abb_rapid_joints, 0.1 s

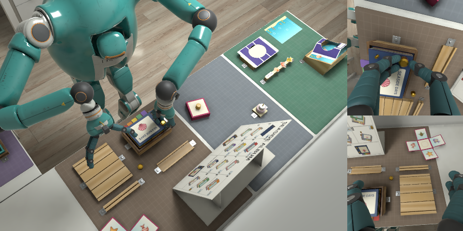R joints 52 68 -32 131 48 -90 153, 489 -253 994, 63 -3 -77, -1 -100 3, 126, tips 0 -93 133, 12 92 135, -12 91 135. L joints 99 31 -90 85 -86 74 83, 464 -3 879, -1 0 -100, 99 14 -1, 18, tips 0 16 145, 12 -17 148, -12 -19 146. Torso joints 474. Base. Camera 913 -425 2016, -34 36 -87, 65 76 6
T_ROB_R: MoveAbsJ [51.6,67.7,-31.9,131.3,48.0,-89.8,153.4], vmax, fine, tool0;
T_ROB_R: g_MoveTo 126.1;
T_ROB_R: Set_thumb [0.0,-92.7,133.4];
T_ROB_R: Set_index [11.5,91.9,135.0];
T_ROB_R: Set_middle [-11.5,91.1,135.3];
T_ROB_L: MoveAbsJ [99.4,30.6,-89.6,85.3,-85.8,74.0,82.5], vmax, fine, tool0;
T_ROB_L: g_MoveTo 17.5;
T_ROB_L: Set_thumb [0.0,16.2,145.4];
T_ROB_L: Set_index [11.5,-17.4,147.7];
T_ROB_L: Set_middle [-11.5,-19.5,146.4];
Set_torso [474.0];
Set_base [0.0,0.0,0.0];

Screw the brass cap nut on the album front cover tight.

T_ROB_R: Set_index [11.5,91.8,135.0];
T_ROB_R: Set_middle [-11.5,90.8,135.2];
T_ROB_L: MoveAbsJ [99.4,30.5,-89.6,85.3,-85.9,74.0,81.9], vmax, fine, tool0;
T_ROB_L: g_MoveTo 14.8;
T_ROB_L: Set_thumb [0.0,15.2,145.4];
T_ROB_L: Set_index [11.5,-14.4,146.7];
T_ROB_L: Set_middle [-11.5,-18.5,146.4];
